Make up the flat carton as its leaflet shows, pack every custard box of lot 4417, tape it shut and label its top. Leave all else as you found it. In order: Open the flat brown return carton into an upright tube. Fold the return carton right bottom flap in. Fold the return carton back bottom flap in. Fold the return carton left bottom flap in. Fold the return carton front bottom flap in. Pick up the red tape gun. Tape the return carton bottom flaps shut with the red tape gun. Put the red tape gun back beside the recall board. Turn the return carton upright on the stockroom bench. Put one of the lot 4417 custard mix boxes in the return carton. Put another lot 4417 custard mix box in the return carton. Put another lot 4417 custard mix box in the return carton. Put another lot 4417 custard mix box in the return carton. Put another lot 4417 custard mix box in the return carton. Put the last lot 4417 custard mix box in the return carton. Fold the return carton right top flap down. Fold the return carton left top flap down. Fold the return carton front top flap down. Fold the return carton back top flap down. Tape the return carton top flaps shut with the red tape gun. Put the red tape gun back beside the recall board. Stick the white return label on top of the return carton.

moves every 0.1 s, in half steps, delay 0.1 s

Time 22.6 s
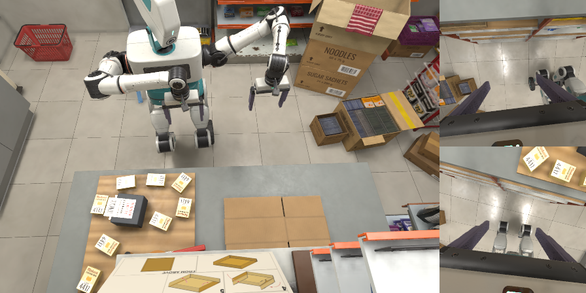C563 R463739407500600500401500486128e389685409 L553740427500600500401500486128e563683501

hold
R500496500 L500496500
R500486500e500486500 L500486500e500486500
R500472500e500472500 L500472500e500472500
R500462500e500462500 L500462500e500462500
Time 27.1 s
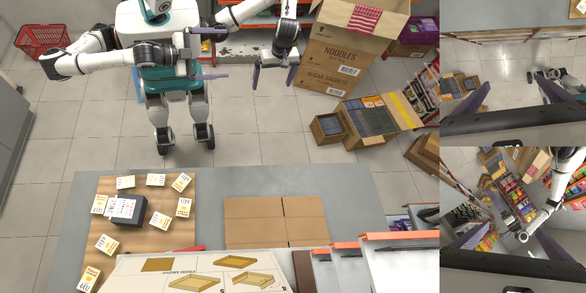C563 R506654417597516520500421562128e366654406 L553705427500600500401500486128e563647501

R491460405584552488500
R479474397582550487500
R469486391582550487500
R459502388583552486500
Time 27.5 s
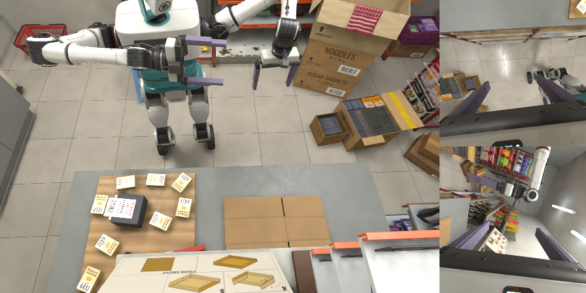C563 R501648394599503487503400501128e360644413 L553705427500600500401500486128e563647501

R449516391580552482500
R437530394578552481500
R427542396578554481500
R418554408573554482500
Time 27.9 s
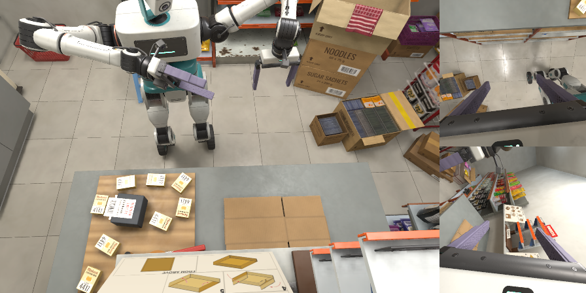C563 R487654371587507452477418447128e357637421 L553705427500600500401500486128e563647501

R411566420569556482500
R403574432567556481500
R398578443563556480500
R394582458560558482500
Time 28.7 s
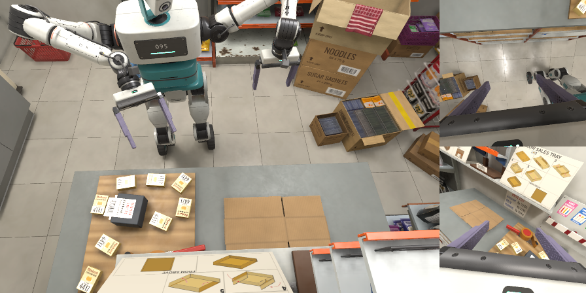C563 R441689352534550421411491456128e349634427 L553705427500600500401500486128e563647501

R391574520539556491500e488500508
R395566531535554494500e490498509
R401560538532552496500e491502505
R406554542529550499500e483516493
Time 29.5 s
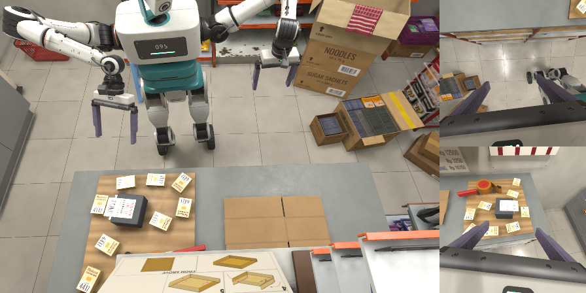C563 R398713370482581444405501531128e342636429 L553705427500600500401500486128e563647501

R486506507504508502500
R500500500
hold
hold
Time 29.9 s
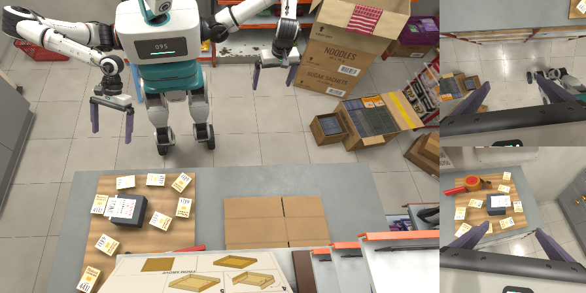C563 R398713370481581445406500533128e342636429 L553705427500600500401500486128e563647501

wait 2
L504504502500498500500
L510508502497496501500
L518514503495492502500
L522520505495490502500
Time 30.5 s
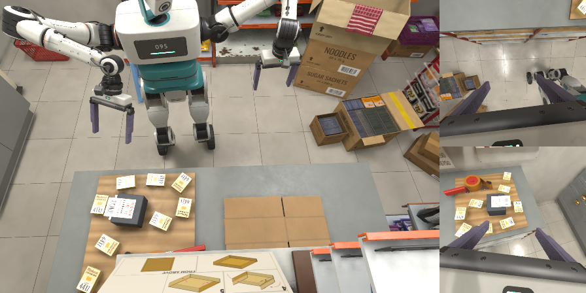C563 R398713370481581445405500533128e342636429 L554706427499600499401499484128e564650503

L522528505494490504500
L522534501492488503500e523556518
L519540495490488502500e525566513
R500500500 L514548489491490505500e524570510
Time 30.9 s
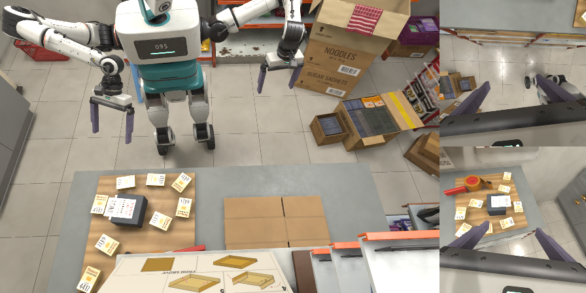C563 R398713370481581445405500533128e342636429 L559712428497600493403495475128e569661506

L504550480491492505500e522572499
L493552471489494504500e520576489
L481550459490496502500e519578476
L471544446488500502500e516572457
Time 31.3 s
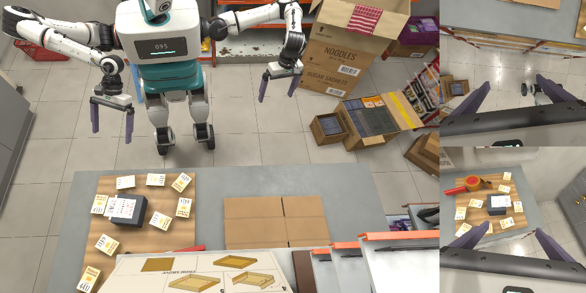C563 R398713370481581444405500533128e342636429 L558725421494598484405489471128e573678503

L460538437487504499500e512568448
Re499498502 L450528430486508498500e507560440
L440516426485510495500e503544432
L437502425483510493500e498532429
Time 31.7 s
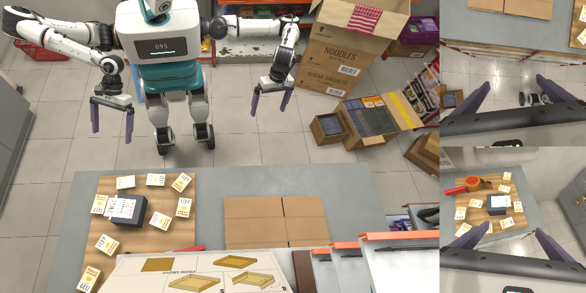C563 R398713370481581444405500533128e342636429 L549731408493597476404487476128e575691490

L435494428484512491500e494522428
L435488435482512490500e489512430
L437480440483512488500e490502437
L442478449483512488500e488494442
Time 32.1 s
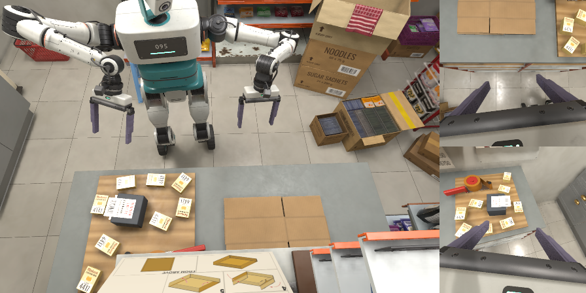C563 R398713370481581444406500533128e342636429 L534729393498593464401492486128e573694474

L451478457485510489500e489492454
L460480465488508493500e490492463
L470482474490508493500e489492469
L479488484e494494480
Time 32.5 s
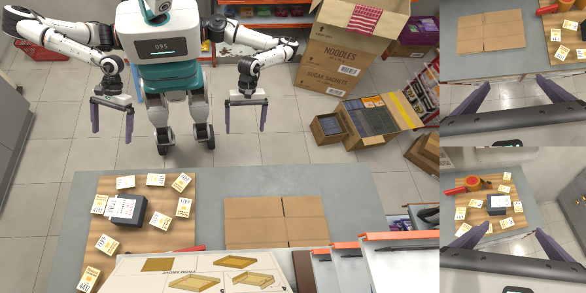C563 R398713370481581444406500533128e342636429 L523724384502589455400500494128e570693465

L490494493496502498500
hold
L500500500
hold
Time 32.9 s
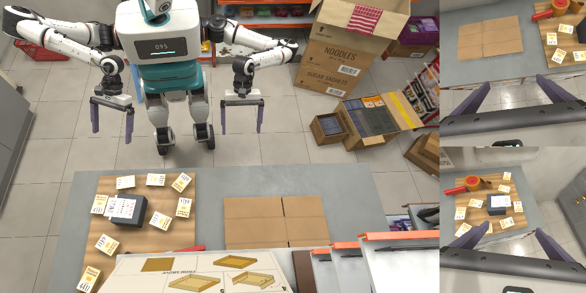C563 R398713370481581444405500533128e342636429 L522724383503588453400500495128e569692464

hold
B500500501
B500500507
B500500516
B500500525
R502500501 L502500501 B500500534
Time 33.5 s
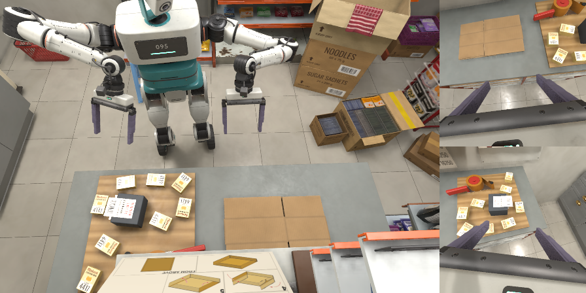C563 R402713369483581444404500530128e345636425 L525724385504588453400500492128e571692469

L502500501 B500500543
R502500501 B500500550
B500500557
R503500499 L501500503 B500500563
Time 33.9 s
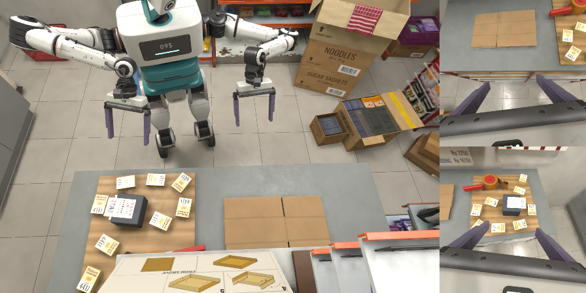C563 R423713365492581442401500514128e357636412 L542724402512588454403500476128e573692490

B500500569
B500500573
B500500576
B500500578
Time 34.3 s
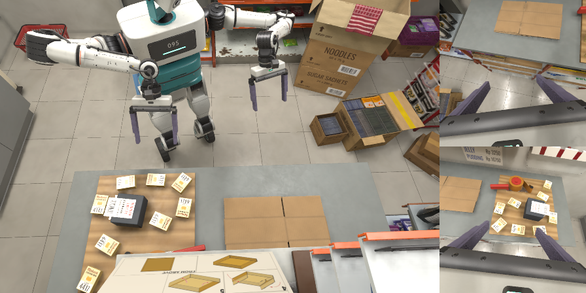C563 R449713365503581441400500495128e378636397 L559724424520588457410500457128e571692521

B500500580
B500500580
B500500579
B500500577
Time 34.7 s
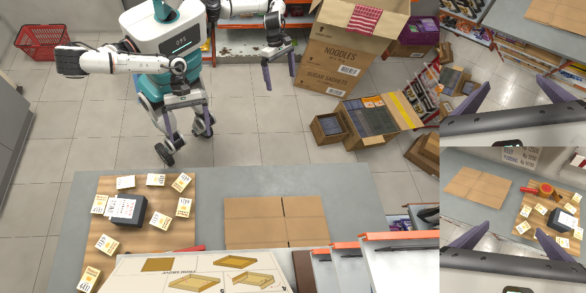C563 R481713372517581444404500470128e404636386 L572724456530588464423500437128e561692554

B500500574
B500500569
B500500564
B500500558
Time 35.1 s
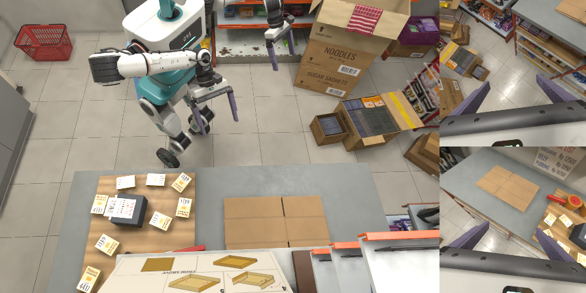C563 R507713385529581449413500450128e429636382 L578724488537588471439500421128e545692579

B500500551
B500500543
R498500499 L501500498 B500500535
B500500527
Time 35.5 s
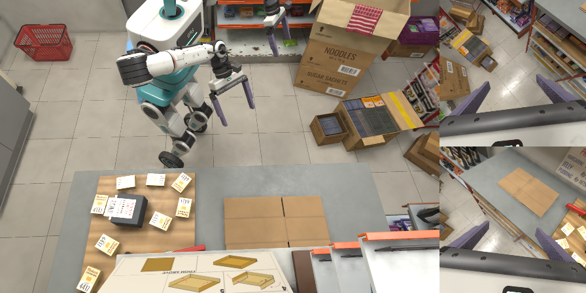C563 R522713397537581454422500437128e444636382 L577724509541588477451500413128e533692593

B500500518
R499500497 L499500497 B500500508
B502500498
L501500498 B507500488
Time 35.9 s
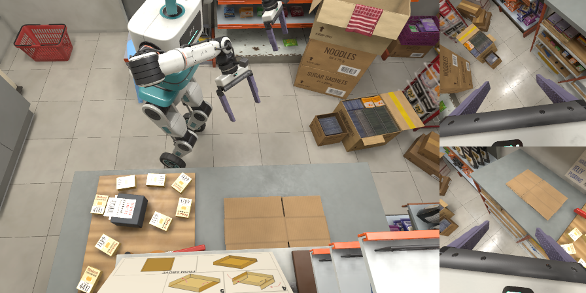C563 R526713401539581456425500434128e448636381 L577724514542588479455500411128e531692596

B514500478
R501502498 L503502497 B520499468
B526499458
R499500497 B531499449
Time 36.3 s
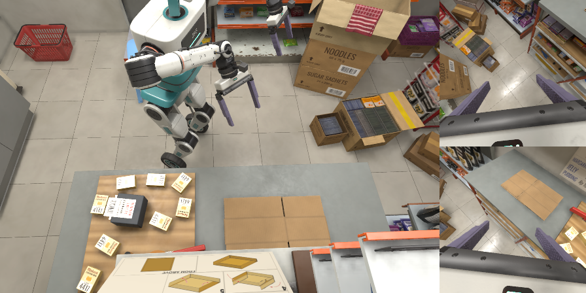C563 R525713391535581453420500440128e444636377 L584724501540588476448500414128e547692583

L501500498 B536498442
B540497436
R499502497 B543497430
L499500497500502500500 B546497425
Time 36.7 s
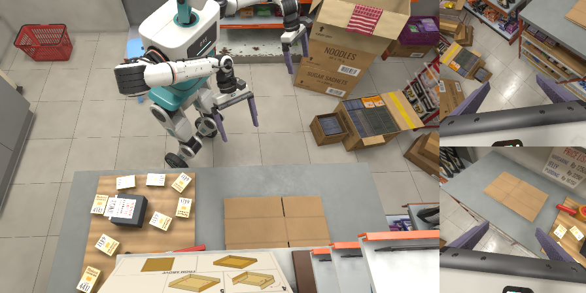C563 R519713369526581447410500456128e436636370 L597724466535588469433500425128e577692551

B548497423
B548497422
B548496422
R498500499500502500500 B547496423
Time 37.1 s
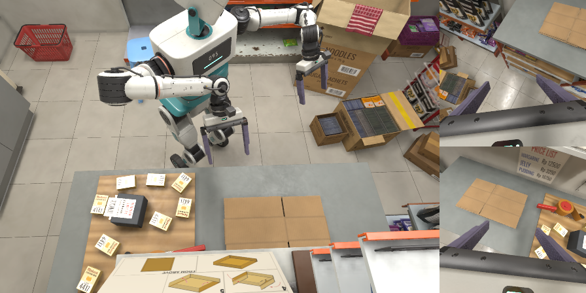C563 R505713343513581443402500478128e424637363 L604724418526588461417500444128e605692506

R498500499 B545497426
B542497431
R501498503 B539498437
B535498443
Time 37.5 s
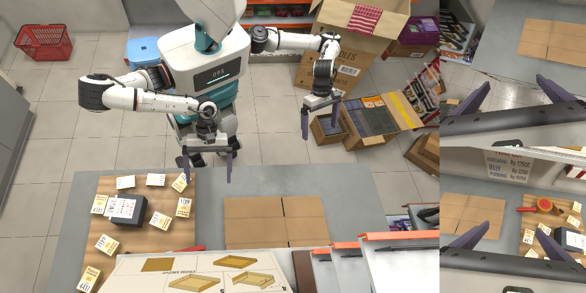C563 R486713322499581441400500501128e413636360 L600724373517588456407500464128e620692460

B530499451
B525499460
L501498503 B519499469
R502500501 B512500479
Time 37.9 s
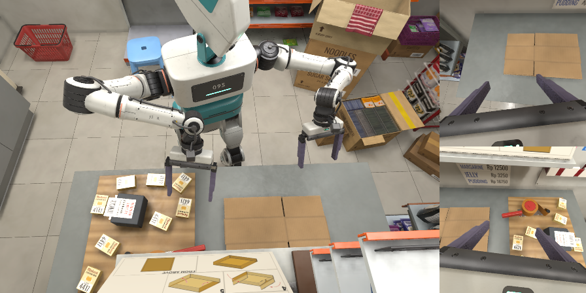C563 R472713311491581442401500516128e406636359 L592724345511588455403500477128e624692432

B506500490
L502500505500498500500
R502498501
R500500500500498500500
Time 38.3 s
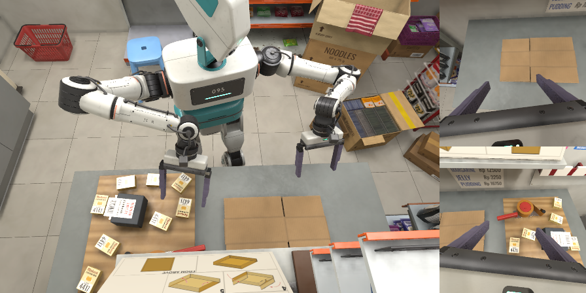C563 R470713309489581442402500518128e406636359 L590724341510589454402500479128e625692428

R500500500
hold
hold
R510520498506496496460 L474528474498508499460
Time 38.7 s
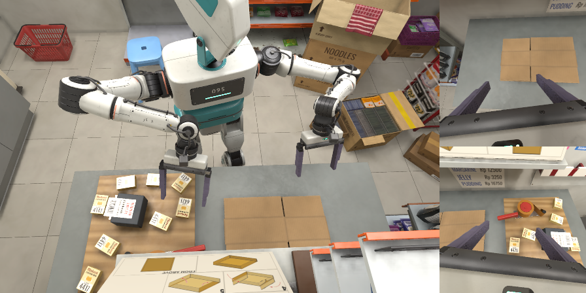C563 R470713309490581442402500517128e405636359 L590724341510588454402500479128e625692428

R520542494512492492460 L448558449497516501460
R522552490517490492460 L437570438497518501460
R523548492517490490500 L439568439496516498500
R524546495516490489460 L440566441496518500461
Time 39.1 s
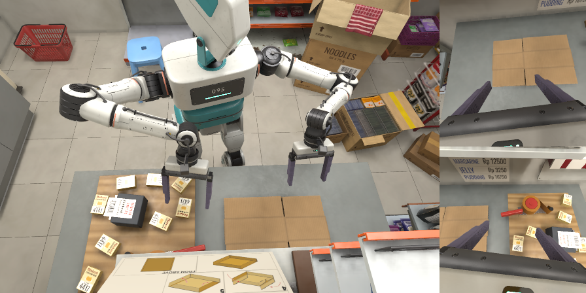C563 R474722308497587450401504512114e404643354 L579736330505588452401500490098e621699417

R524548495515490491460 L440566441496518500500
R524548495515490491475e499526482 L441568440496518500500
R522546494516490489500e498526484 L439568441496518500500
R522544494516490489500 L439566441496518500500
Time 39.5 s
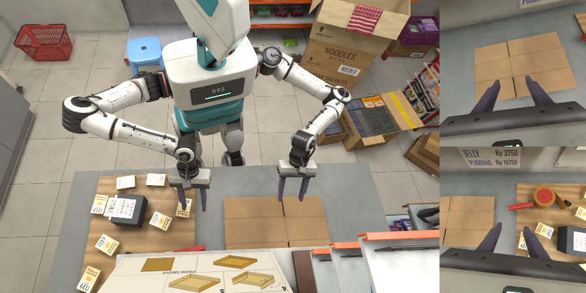C563 R479732307507592461401510505060e404649349 L566751317498587450400500504070e614707406

R522546494515490491500 L439566441496518500500
R524546495515490491500 L440568441496518500500e458528456
R524546495516490489500 L444566443496516500500
R522546494514490489500 L459560458497512501500
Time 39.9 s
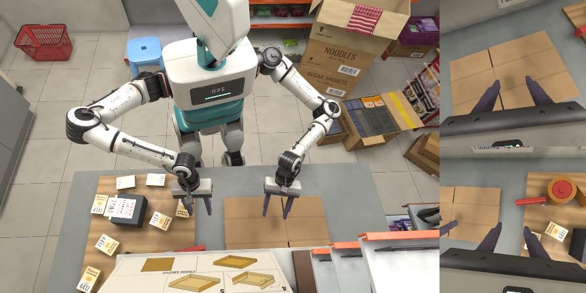C563 R484742305517595473401517499060e405657345 L552766305491586449401500517070e604714397

R522546494515490491500 L476556474497508501500
R524544495515490491500 L490552489
R524544495516490489500e512534483 L497544497
R521546496516490489500 L500526500
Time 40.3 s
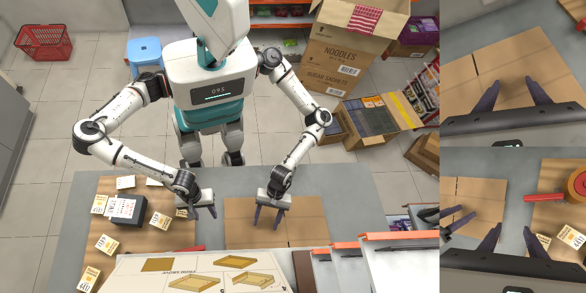C563 R489752304525596485403525494060e407665341 L547777300488585448402500522070e600719395

R522546494515490491500 L498524504
R523548492515490491500 L480524511504498500500
R521542492515490491500 L460524522504496502500
R513526495 L437524534506494502500
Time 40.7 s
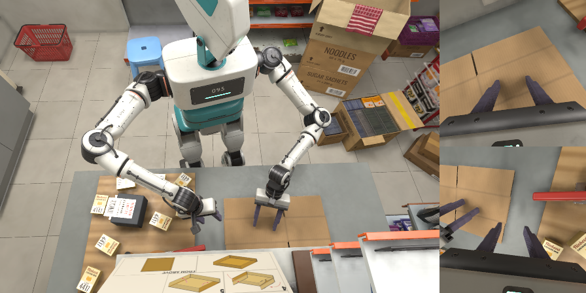C563 R494763303533594499406532490060e410675337 L546777300490584446402502521071e599720395

L438524538506492502500
L439524539506494502500
L450524535506496502500
L468524523
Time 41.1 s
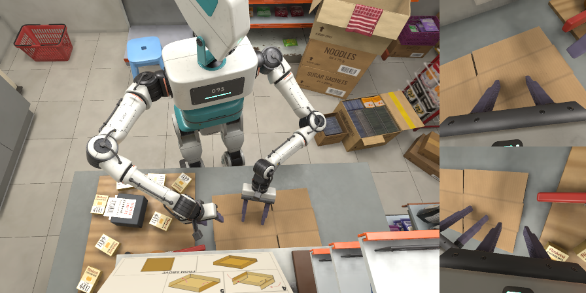C563 R495764303534594501407534489060e410676337 L532777307493583445401501515071e594723393

L488518512e497498497
L504490511
L518462510505504504500
L550454504498510506500
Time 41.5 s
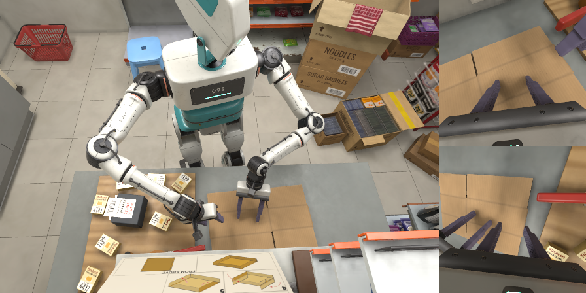C563 R495765303534594501407534489060e410676337 L531776309492584447401501516070e596721393

L577474507492518508500
L592492509490522509500
L595494508490522509500
L592494509491522507500
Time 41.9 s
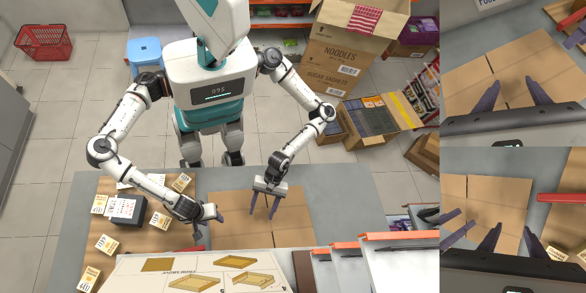C563 R495764303534594501407534489060e410676337 L549770311480580444404496529070e611717409

L592496509491522507500
L593496507491520507500
L594496510491520507500
L591494511491522507500
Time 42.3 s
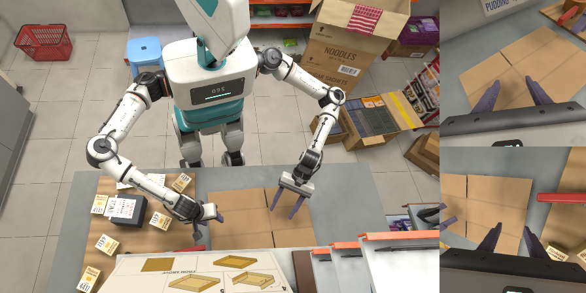C563 R495764303534594501407534489060e410676337 L569769312467575443410494544070e619712422

L592494509491522507500
L592496509491522507500
L592496509491522507500
L591494511491522507500
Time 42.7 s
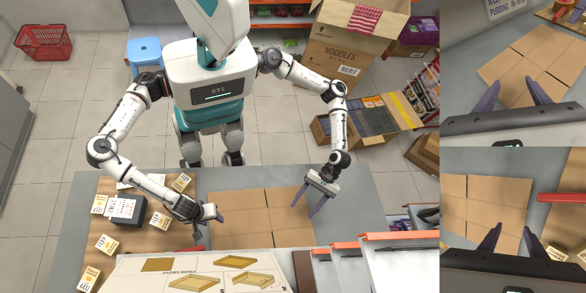C563 R495765303534594501407534489060e410676337 L590768314453569444419492558070e620713426

L583494510489522506500
L550498506492514503500e494500480
L516500503
hold
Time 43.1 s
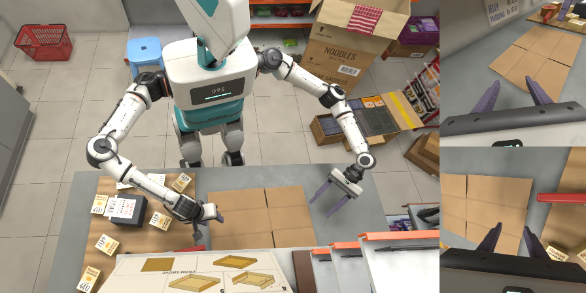C563 R495765303534594501407534489060e410676337 L604767316443563447428493569070e619714422

hold
R500500500
hold
hold
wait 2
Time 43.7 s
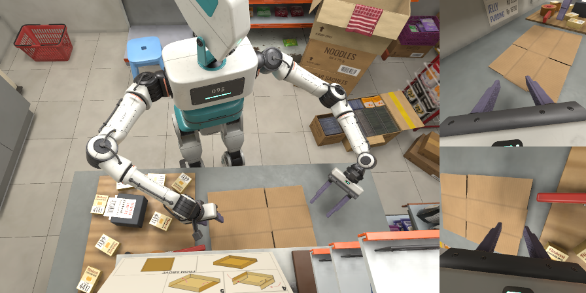C563 R495764303534594501407534489060e410676337 L604767316444563447427493568070e619714423

R500508500 L499510497500500500460
R500516500 L498518495500502500460
R500520500500502500500 L497520492500502500460
R500520500 L498518490500502500460
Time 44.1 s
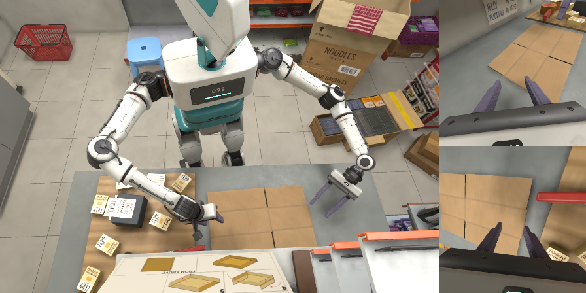C563 R495767302534594501407534490060e411677336 L604770315443563447428493569043e617715421

R499520502500502500500 L497520492500502500460
R500520500 L499520493500500500470
R500528500 L495528496500500500500
R500534500e508510497 L493534497
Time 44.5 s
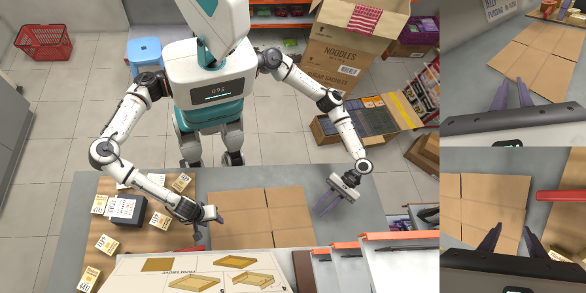C563 R495773303534594501406534491060e411680336 L603776313443563448429493570000e615718418

R500530500 L492528499
R503518499 L494516499
R506508501 L494508499
R513500501 L490504498
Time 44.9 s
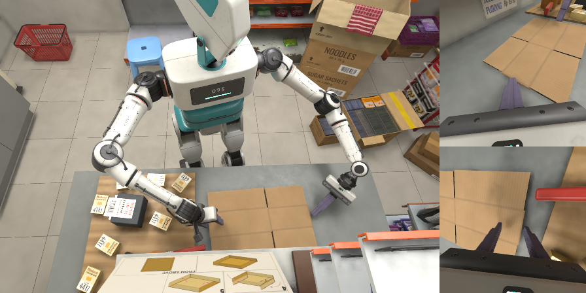C563 R496777303534594501406534491060e413682335 L601779313443563448429493570000e614720417

R519494502498502499500 L489502500
R523488503496502498500 L491500500
R524476504490504498500
R529466504486504496500
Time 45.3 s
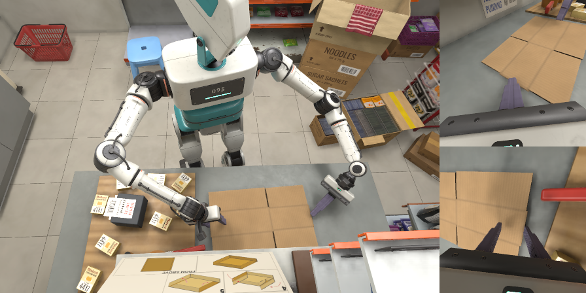C563 R499775303533594497406533491062e415679335 L601780313444564447428494569000e614720418

R529458504485506495500
R527450503483506493500e503452508
R527444503486504492500
R526438505492502494500 L477498497
